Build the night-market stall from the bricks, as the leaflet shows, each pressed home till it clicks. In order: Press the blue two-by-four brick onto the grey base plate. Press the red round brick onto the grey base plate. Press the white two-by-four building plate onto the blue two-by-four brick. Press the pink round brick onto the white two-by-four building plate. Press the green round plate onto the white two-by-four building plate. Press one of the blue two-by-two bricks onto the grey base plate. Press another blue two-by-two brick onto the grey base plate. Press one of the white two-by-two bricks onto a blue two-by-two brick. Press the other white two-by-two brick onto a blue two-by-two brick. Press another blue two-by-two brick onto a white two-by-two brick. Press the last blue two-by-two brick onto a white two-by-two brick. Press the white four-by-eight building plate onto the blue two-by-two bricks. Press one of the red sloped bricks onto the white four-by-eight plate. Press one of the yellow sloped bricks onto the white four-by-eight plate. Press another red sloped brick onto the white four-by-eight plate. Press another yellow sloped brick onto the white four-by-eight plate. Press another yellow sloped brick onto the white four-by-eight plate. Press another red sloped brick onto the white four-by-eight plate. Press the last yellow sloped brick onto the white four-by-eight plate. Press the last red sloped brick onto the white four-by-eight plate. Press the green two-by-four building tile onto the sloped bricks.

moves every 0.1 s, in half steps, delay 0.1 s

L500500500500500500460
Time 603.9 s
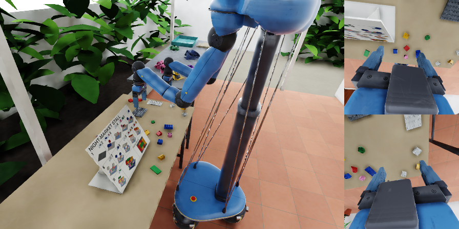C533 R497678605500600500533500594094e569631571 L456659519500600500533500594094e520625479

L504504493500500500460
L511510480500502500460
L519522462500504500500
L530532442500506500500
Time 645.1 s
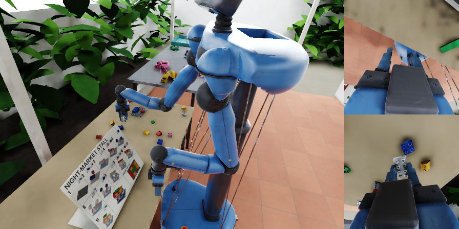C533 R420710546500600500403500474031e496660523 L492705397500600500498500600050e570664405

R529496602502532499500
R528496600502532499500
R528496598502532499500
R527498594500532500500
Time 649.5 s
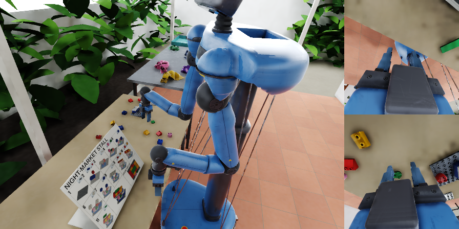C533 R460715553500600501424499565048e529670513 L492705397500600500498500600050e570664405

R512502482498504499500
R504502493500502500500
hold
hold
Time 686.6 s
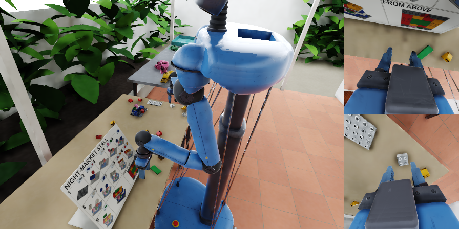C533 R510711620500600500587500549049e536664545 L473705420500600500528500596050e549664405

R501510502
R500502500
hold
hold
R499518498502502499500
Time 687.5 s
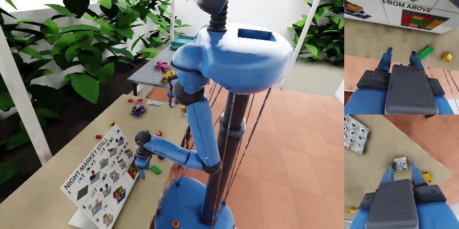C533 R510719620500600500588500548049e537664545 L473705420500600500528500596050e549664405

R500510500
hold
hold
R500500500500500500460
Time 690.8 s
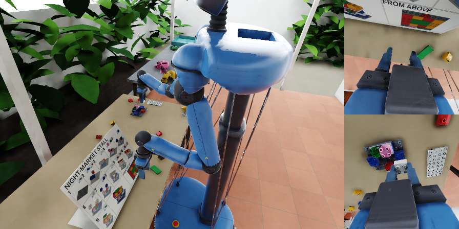C533 R447705605500600500530500595031e506651552 L473705420500600500528500596050e549664405

R500506500
R500502500
hold
hold
R500512500
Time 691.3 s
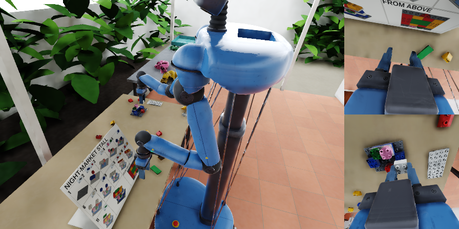C533 R446707605500600500530500595031e506651552 L473705420500600500528500596050e549664405

R500526500
R500530500
R500528500
R498518499
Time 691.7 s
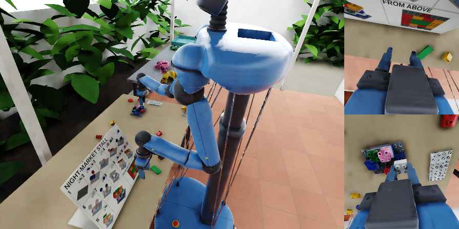C533 R446710605500600500530500595031e506651552 L473705420500600500528500596050e549664405

R495506497
R495504497
R498508499
R500516500
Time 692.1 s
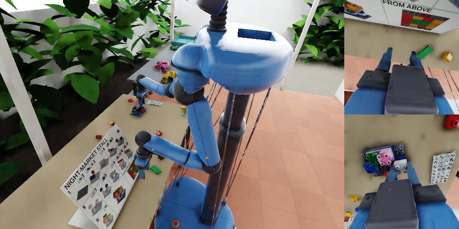C533 R445714605500600500530500595031e505651552 L473705420500600500528500596050e549664405

R502520499
R502520499
hold
hold
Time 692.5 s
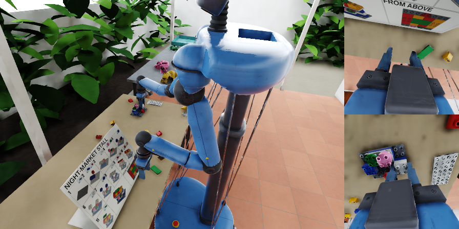C533 R445715605499600501530500595031e505650552 L473705420500600500528500596050e549664405

R502508499
R502502499500500500512
R502500499
hold
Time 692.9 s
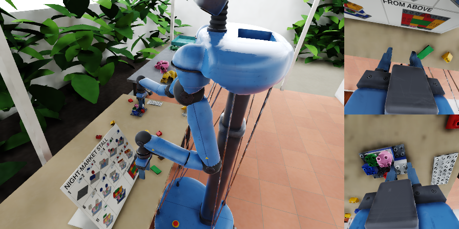C533 R445715605499600501530500595031e505651552 L473705420500600500528500596050e549664405

hold
hold
hold
R500498500
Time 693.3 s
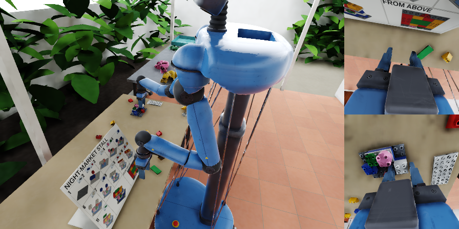C533 R445716605499600500530500595043e505651552 L473705420500600500528500596050e549664405

R500482500
R506466498
R531462494500506500500
R562466486498514501506
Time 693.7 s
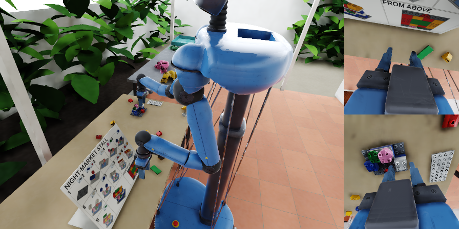C533 R447711605499600501531500595043e506651552 L473705420500600500528500596050e549664405

R584478482498516501500
R596492481499516498500
R600502480499518498500
R600504478499518498500
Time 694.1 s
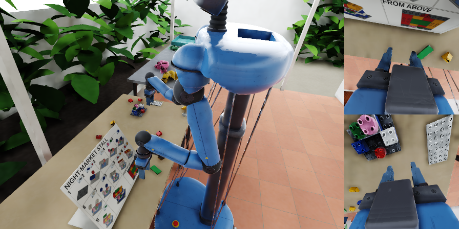C533 R465707601499600500542500591049e518660545 L473705420500600500528500596050e549664405

R600502478499518498500
R600502478499518498500
R598504479500518500500
R600504478500518500500
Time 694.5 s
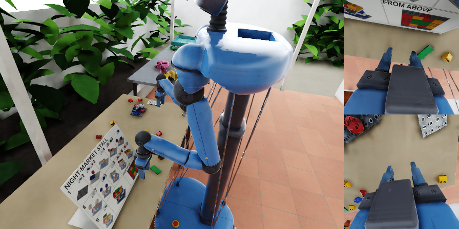C533 R487707597499600500554500584049e532666535 L473705420500600500528500596050e549664405

R600502480499518498500
R598502481499518498500
R598504479499518498500
R598504479499518498500
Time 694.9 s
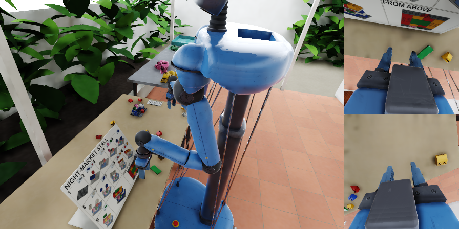C533 R509708592499600501565500576049e543669524 L473705420500600500528500596050e549664405

R596504479499516498500
R588508481499516498500
R573516485499514498500
R553520490499510498500
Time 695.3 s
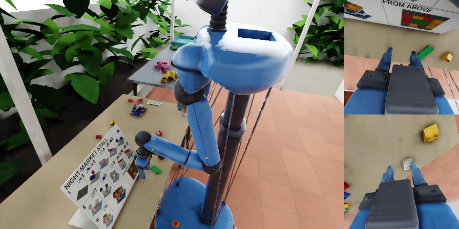C533 R529709588499600500575500567049e548670513 L473705420500600500528500596050e549664405

R530520494
R512518499500502500500
R504510499
hold
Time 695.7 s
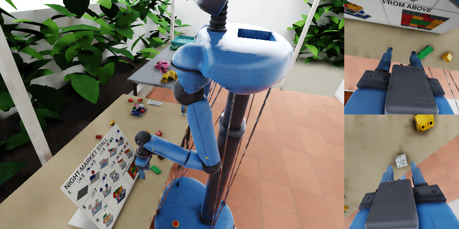C533 R535713587500600500577500564049e548670510 L473705420500600500528500596050e549664405

R500500500
hold
R500502500
R501518502499492498500
R501534502499486498500
R498534501
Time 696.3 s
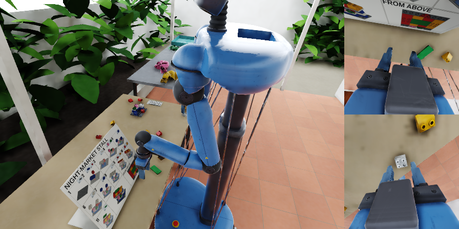C533 R535715587500600500575500566049e548670509 L473705420500600500528500596050e549664405

R500526500
R500516500
R500510500
hold
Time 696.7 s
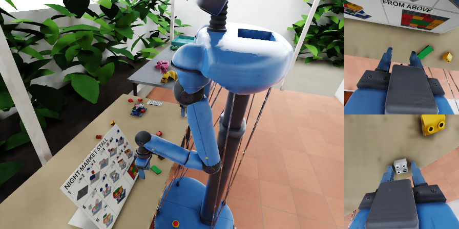C533 R535721587500600500573500569049e548670509 L473705420500600500528500596050e549664405

hold
R500500500500500500460
R500500500500500500460
R500500500500500500460
hold
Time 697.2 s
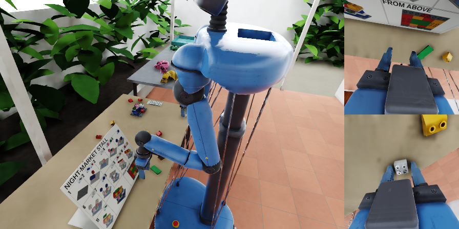C533 R535722587500600500573500569043e548670509 L473705420500600500528500596050e549664405

R500498500500500500464
hold
hold
R500500500
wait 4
R494484500500498500500
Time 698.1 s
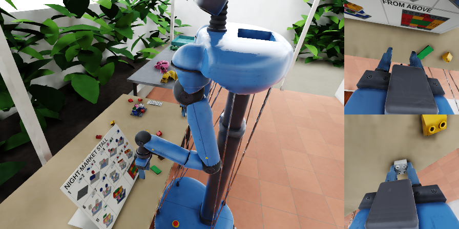C533 R535722587500600500573500569031e548670509 L473705420500600500528500596050e549664405

R481468499500494500500
R450466499500490500500
R417472497500488500500
R400480495498486501500
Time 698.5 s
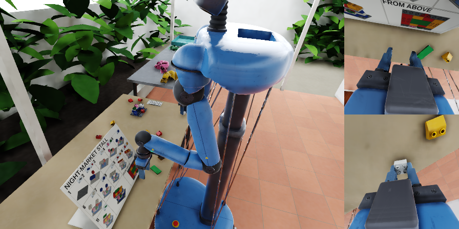C533 R530717587501600500570499572031e548670510 L473705420500600500528500596050e549664405

R393486495499484502500
R393488493499484502500
R393488493499484502500
R391488495501484502500
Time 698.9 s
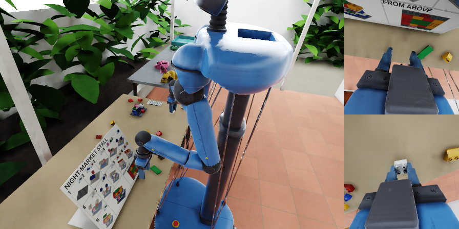C533 R507713585501600500561500579031e546670518 L473705420500600500528500596050e549664405

R391488495500484500500
R391486493498484501500
R391486493499484502500
R391488495501484502500
